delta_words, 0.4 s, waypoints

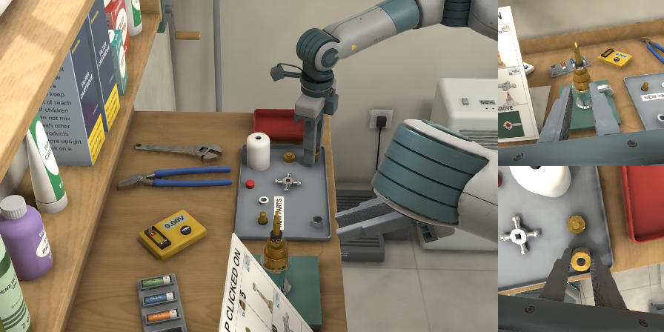R 131 909 1177, 0 100 0, 41 0 91, 29. L 149 765 795, -91 42 4, 4 0 100, 26. Base. Camera 1775, -1 62 78, 100 1 0

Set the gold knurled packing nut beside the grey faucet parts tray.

R down 8 close 29 L right 0 B500500500
